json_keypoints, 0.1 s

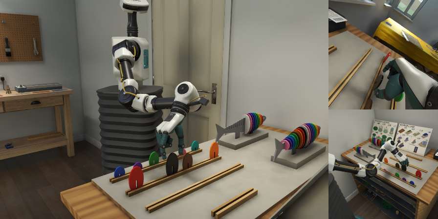R 382 -666 102, 11 -11 -99, -59 -81 2, 38, tips 15 10 124, 15 83 125, 6 43 75, -10 41 66, -22 39 60. Base. Camera 565 -1468 439, -25 94 -22, 97 25 -1
{"arm": {"points": [368.7, -653.1, 220.7, 399.3, -642.5, 101.6, 365.3, -689.1, 102.7], "thumb": [15.3, 10.4, 124.3], "index": [15.1, 83.0, 125.4], "middle": [6.4, 43.4, 74.6], "ring": [-9.7, 40.5, 66.4], "little": [-21.7, 39.4, 59.8]}, "base": [0.0, 0.0, 0.000]}

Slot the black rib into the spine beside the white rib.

{"arm": {"points": [368.2, -652.7, 204.6, 399.1, -642.1, 85.6, 364.7, -689.1, 86.7], "thumb": [15.3, 9.9, 124.3], "index": [15.1, 83.2, 125.4], "middle": [6.4, 43.4, 74.9], "ring": [-9.7, 40.6, 66.5], "little": [-21.5, 39.4, 59.8]}, "base": [0.0, 0.1, 0.000]}
